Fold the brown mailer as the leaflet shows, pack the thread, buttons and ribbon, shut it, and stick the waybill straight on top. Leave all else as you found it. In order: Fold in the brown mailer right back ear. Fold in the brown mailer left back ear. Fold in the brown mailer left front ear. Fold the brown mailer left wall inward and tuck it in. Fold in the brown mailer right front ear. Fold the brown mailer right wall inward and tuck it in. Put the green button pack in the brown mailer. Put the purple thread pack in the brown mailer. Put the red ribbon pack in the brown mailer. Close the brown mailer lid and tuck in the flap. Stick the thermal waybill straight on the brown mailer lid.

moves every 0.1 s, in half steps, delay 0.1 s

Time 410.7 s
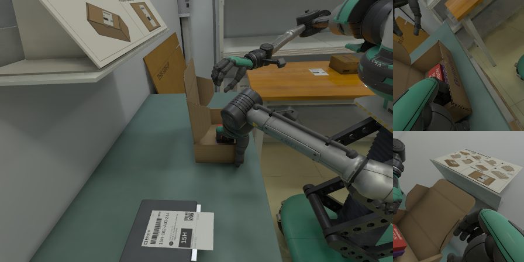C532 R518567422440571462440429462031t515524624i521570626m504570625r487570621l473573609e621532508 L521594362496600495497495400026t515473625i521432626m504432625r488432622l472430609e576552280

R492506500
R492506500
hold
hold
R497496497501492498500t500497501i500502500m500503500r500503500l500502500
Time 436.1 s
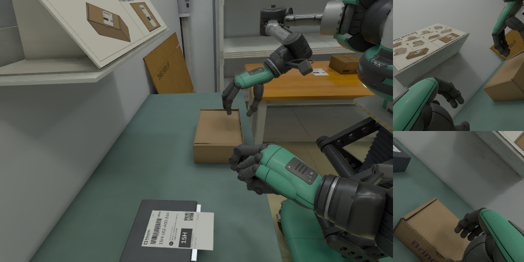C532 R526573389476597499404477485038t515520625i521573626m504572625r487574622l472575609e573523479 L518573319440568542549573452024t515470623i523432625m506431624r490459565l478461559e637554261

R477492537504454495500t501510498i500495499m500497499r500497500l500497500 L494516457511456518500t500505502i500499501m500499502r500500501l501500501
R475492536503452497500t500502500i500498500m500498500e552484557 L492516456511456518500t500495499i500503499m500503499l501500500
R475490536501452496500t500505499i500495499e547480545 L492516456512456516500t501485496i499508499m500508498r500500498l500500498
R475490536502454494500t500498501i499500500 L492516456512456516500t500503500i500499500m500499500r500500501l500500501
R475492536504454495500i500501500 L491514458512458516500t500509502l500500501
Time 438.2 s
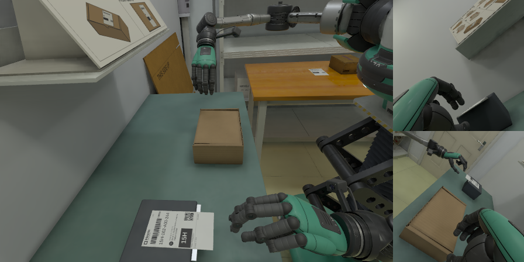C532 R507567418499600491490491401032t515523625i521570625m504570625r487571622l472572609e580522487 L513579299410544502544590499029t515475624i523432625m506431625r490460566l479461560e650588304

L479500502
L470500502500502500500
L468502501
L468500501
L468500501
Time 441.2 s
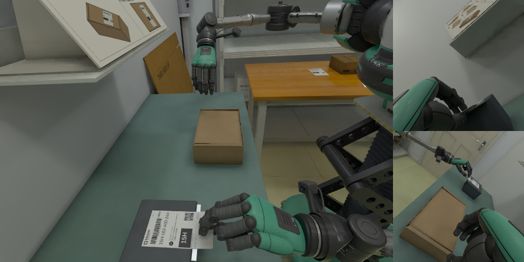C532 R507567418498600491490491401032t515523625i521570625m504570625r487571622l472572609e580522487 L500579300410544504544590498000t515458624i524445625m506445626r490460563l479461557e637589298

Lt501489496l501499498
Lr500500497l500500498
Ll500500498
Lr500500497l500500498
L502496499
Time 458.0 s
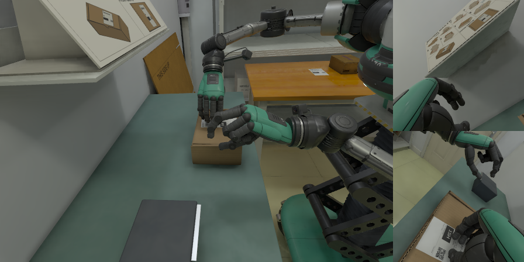C532 R511581393500600500489500401015t515532624i521562625m504562625r487562622l472565609e571525476 L507562341415553506553585496026t515474624i524433625m507432625r490460566l479461560e620577277

R502496501501500498500m500500499
R506484500
R523474498
R540476497500498500500m500500501
R544494498
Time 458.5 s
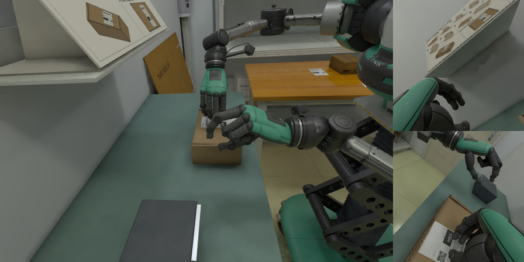C532 R516577393500600501489501401015t515532625i521562625m504562625r487562622l472565609e573523478 L507562341415553506553585496026t515474624i524433625m507432625r490460566l479461560e620577277

R538512498
R521520498501500498500
R506518500
R500510500e500496500
hold
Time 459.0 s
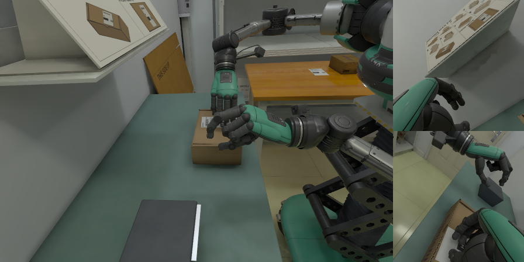C532 R521581392501600501490501401015t515532625i521562625m504562626r487562622l472565609e574524480 L507562341415553506553585496026t515474624i524433625m507432625r490460566l479461560e620577277

hold
hold
R500500500
R500504500
R500508500
R502512501
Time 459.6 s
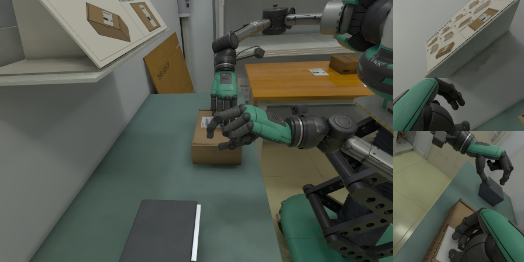C532 R521582392501600501490501401015t515532625i521562625m504562625r487562622l472565609e574524480 L507562341415553506553585496026t515474624i524433625m507432625r490460566l479461560e620577277

R502512501
R502514501t501500500m500501500
Rt501500500
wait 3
R500510500i499500500 Lt500506500i500494500m500494500
R502506501 L499498498t500512500i500488500m500488500
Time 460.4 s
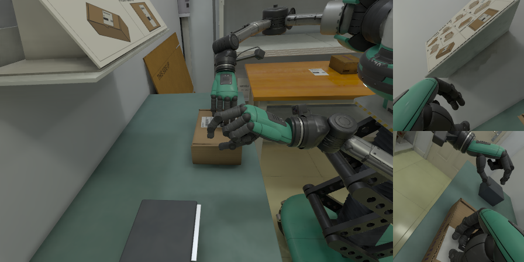C532 R521582392500600501490501401015t514532624i521562625m504562625r487562622l472565609e574524480 L507562341415553506553585496027t515474624i524433625m507432625r490460566l479461560e620577277

R502496501502500501500m500501501 Lt500516500i500484500m500484500
R502482501t502500500 L499496498t500518500i500483500m500483500
R501466502t501500500m500501500 Li500488500
R502456507500502500500t500497500i500502500m500502500r500503500l500502500 L501496496
R502458528500504500500t499492500i501508500m500508500r500509500l500508500
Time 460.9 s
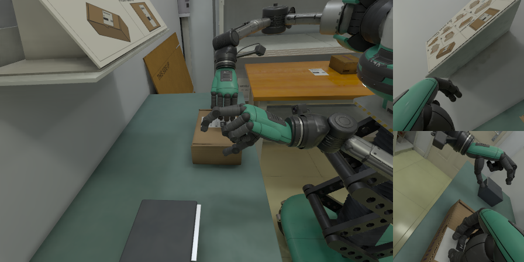C532 R521578393500600502490502401016t516532624i520562625m504563626r487562622l472565609e574522480 L507561340415553506553585496069t515495624i524411625m507411625r490460566l479461560e619576276

R503466553498508499500t499487500i501513500m500513500r500514500l500512500e533484539 L501498498
R506474581496512501500t500483500i500517500m500516500r500515500l500515500e552490557 L501496498
R509480598496516501500t500482500i500517500m500517500r500516500l500517500e565498563 L501496498
R509482607496516501500t500484500i500515500m500515500r500515500l500515498e570504560 L501496498
R509482607496516501500e574502555
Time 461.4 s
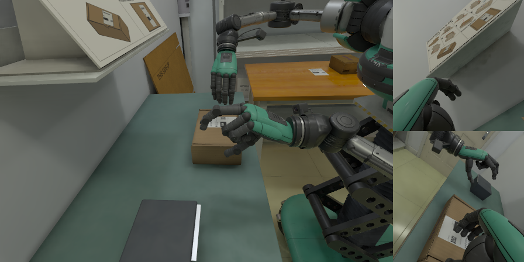C532 R522569412499600499479499402058t515510625i521584626m504584626r487583622l472587610e589520495 L507560339415553506553585496073t515497624i524410625m507410625r490460566l479461560e620575276

R509484607496516501500e572502546 L499498498
R509482607496516501500e572502540 L499496496
R509484607496516501500e568500532 L501496496
R509486598496516501500 L501498498
R505486576496512499500 L499496498
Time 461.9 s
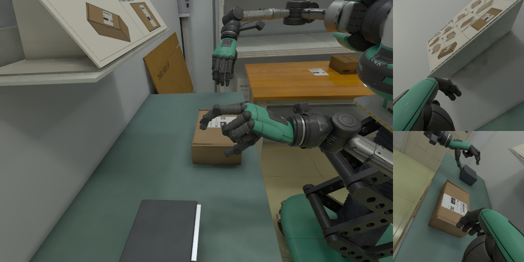C532 R525564441497600494464494407072t515503624i521590626m504591626r487591622l473589609e609520505 L507559339415553506553585496073t515497624i524410625m507410625r490460566l479461560e619575275

R503492553498508499500
R501496525
R500498508
hold
hold
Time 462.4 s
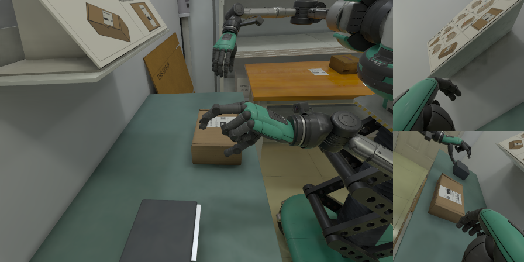C532 R525563451497600493459492409072t515503624i521590626m504591626r487591622l473589609e613521507 L507559338415553506553585496073t515497624i524410625m507410625r490460566l479461560e619574275

hold
hold
L502498499
L504498499
hold
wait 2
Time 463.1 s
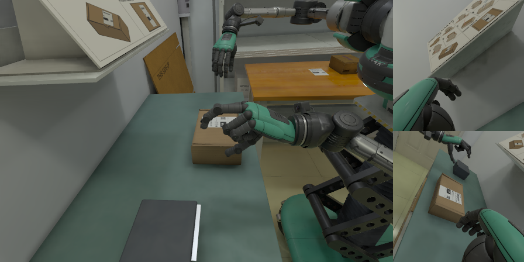C532 R525563451497600493459493409072t515503624i521590626m504591626r487591622l473589609e612521506 L507559338415553506553585496073t515497624i524410625m507410625r490460566l479461560e620574275

hold
hold
hold
hold
hold
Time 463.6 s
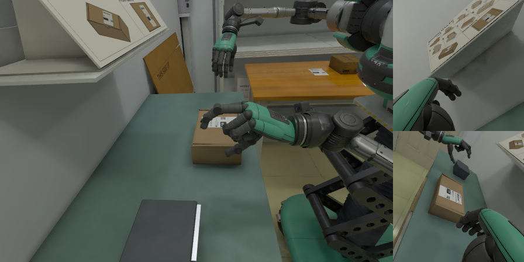C532 R525563451497600493459493409072t515503624i521590626m504591626r487591622l473589609e612521506 L507559338415553506553585496073t515497624i524410625m507410625r490460566l479461560e620574275

hold
hold
hold
hold
hold
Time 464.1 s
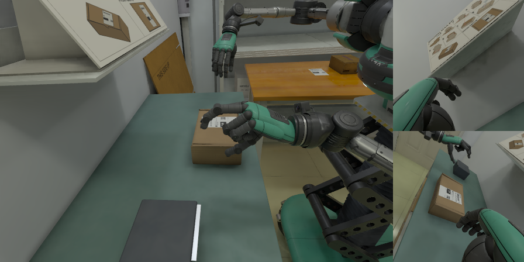C532 R525563451497600493459493409072t515503624i521590626m504591626r487591622l473589609e612521506 L507559338415553506553585496073t515497624i524410625m507410625r490460566l479461560e620574275

done
